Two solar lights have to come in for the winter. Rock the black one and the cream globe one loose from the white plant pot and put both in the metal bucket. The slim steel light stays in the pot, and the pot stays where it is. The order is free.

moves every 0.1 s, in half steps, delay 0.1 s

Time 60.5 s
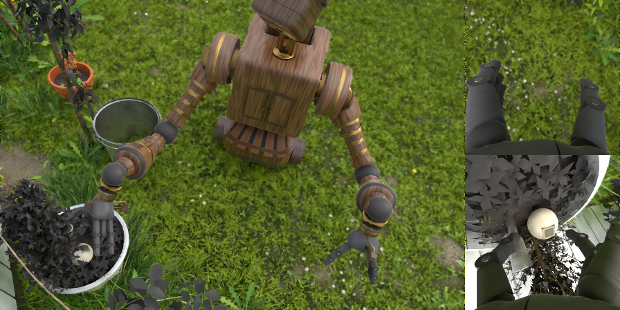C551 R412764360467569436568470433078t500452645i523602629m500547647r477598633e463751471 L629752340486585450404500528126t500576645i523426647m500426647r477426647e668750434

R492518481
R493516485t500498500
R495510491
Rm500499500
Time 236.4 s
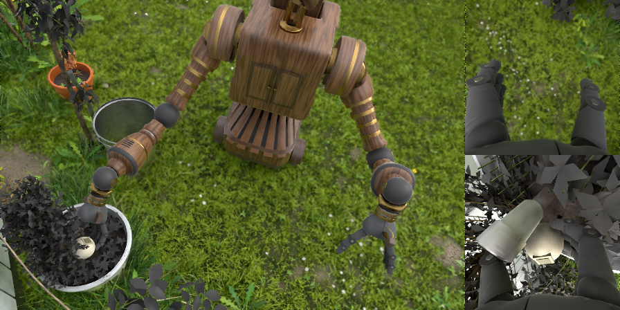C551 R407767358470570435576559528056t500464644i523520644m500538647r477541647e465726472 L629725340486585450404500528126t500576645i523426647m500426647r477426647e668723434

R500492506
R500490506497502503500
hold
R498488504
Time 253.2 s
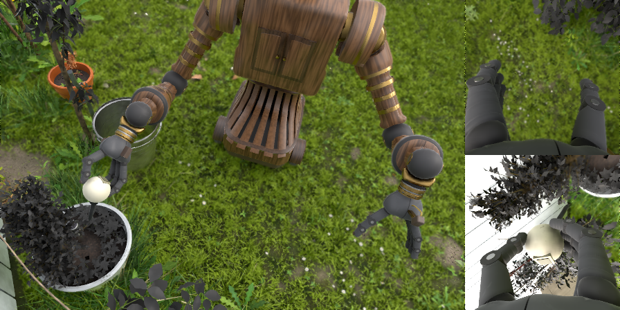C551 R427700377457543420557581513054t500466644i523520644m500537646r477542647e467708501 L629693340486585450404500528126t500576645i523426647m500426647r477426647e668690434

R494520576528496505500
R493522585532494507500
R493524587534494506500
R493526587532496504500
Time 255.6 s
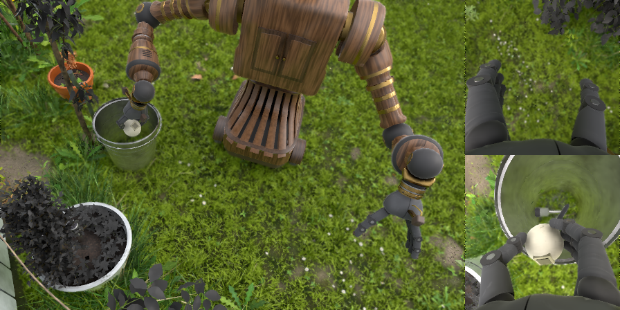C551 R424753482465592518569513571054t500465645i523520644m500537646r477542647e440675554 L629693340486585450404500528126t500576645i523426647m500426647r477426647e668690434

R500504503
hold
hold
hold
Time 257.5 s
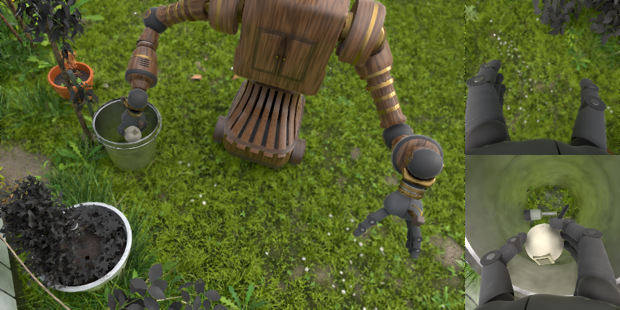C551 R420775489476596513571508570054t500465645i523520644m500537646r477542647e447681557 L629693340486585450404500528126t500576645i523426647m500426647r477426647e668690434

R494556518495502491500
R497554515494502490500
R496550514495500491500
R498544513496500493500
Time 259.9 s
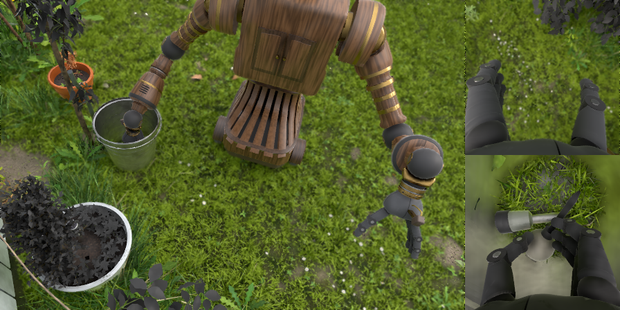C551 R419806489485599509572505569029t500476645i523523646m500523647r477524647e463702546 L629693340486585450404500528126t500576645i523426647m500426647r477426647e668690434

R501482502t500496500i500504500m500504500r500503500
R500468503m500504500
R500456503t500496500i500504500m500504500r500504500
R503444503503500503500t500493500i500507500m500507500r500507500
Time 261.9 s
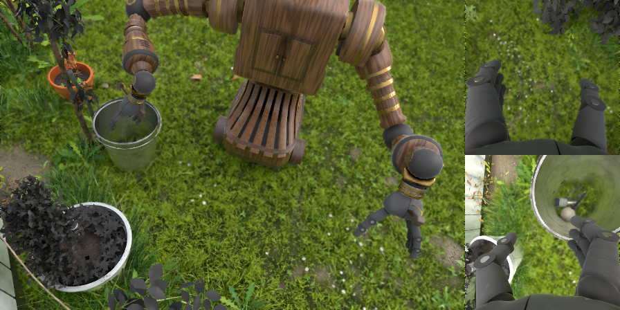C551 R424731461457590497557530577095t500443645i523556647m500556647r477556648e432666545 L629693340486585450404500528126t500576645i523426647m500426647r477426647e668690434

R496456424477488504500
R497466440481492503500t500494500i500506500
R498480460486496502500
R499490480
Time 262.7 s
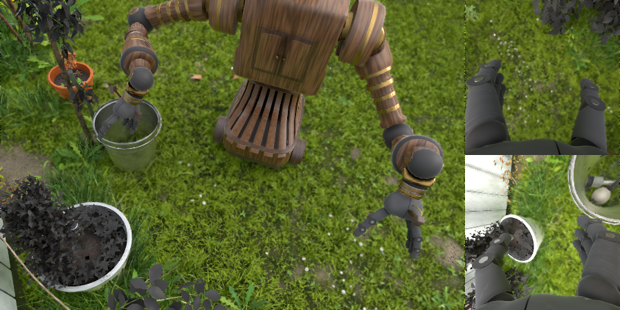C551 R423722444456587478550544574110t500435645i523563646m500562646r477563647e434672542 L629693340486585450404500528126t500576645i523426647m500426647r477426647e668690434

hold
hold
R501500502
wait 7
R500500500
hold
hold
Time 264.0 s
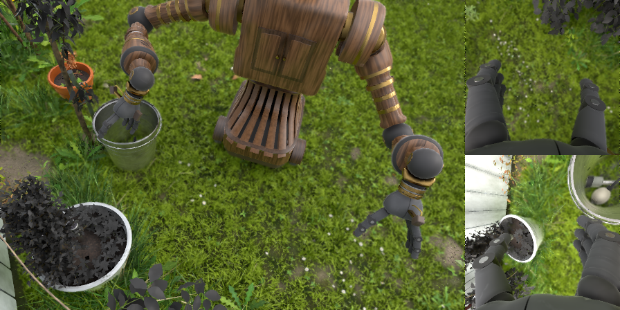C551 R423722445456587478551544574110t500435645i523563646m500563646r477563647e434672542 L629693340486585450404500528126t500576645i523426647m500426647r477426647e668690434

hold
hold
hold
hold
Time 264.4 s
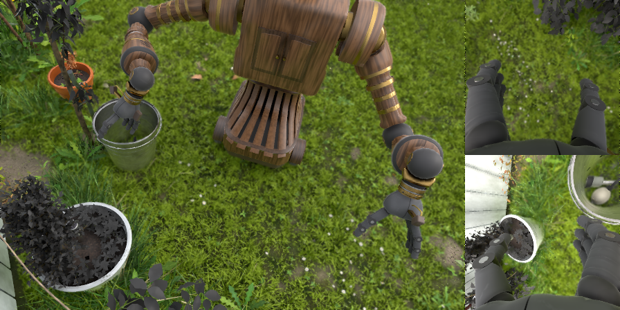C551 R423722445456587478551544574110t500435645i523563646m500563646r477563647e434672542 L629693340486585450404500528126t500576645i523426647m500426647r477426647e668690434

hold
hold
hold
hold
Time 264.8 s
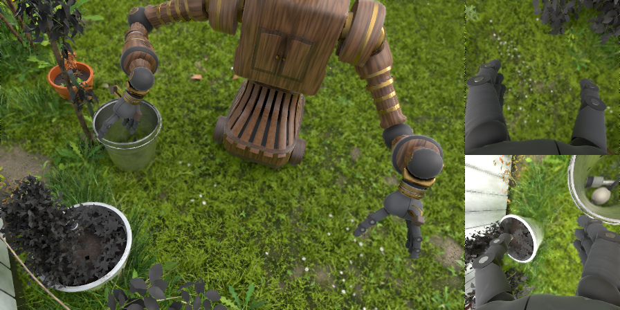C551 R423722445456587478551544574110t500435645i523563646m500563646r477563647e434672542 L629693340486585450404500528126t500576645i523426647m500426647r477426647e668690434

done
